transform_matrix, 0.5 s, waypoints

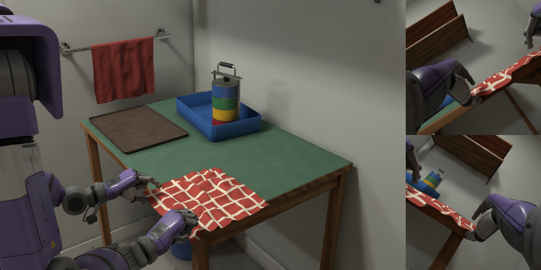R 403 -95 796, 81 14 -57, 56 10 82, 20, tips 15 22 124, 15 71 126, 6 43 75, -10 40 66. L 400 111 795, 81 -15 -57, -56 10 -82, 20, tips 15 -22 124, 15 -71 126, 6 -43 74, -10 -40 66. Base. Camera -24 -825 1461, 49 76 -43, 83 -55 -2
right matrix: -0.171 0.564 0.808 0.403 0.985 0.095 0.142 -0.095 0.003 0.820 -0.572 0.796; gripper: 0.020; thumb: 0.015 0.022 0.124; index: 0.015 0.071 0.126; middle: 0.006 0.043 0.075; ring: -0.010 0.040 0.066
left matrix: -0.176 -0.562 0.808 0.400 -0.984 0.099 -0.145 0.111 0.002 -0.821 -0.571 0.795; gripper: 0.020; thumb: 0.015 -0.022 0.124; index: 0.015 -0.071 0.126; middle: 0.006 -0.043 0.074; ring: -0.010 -0.040 0.066
base: 0.000 0.000 0.000

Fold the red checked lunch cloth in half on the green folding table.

right matrix: -0.171 0.564 0.808 0.398 0.985 0.095 0.142 -0.096 0.003 0.821 -0.572 0.791; gripper: 0.009; thumb: 0.015 0.028 0.124; index: 0.015 0.061 0.126; middle: 0.007 0.043 0.074
left matrix: -0.176 -0.563 0.808 0.395 -0.984 0.099 -0.146 0.112 0.002 -0.821 -0.571 0.790; gripper: 0.008; thumb: 0.015 -0.029 0.124; index: 0.015 -0.060 0.126
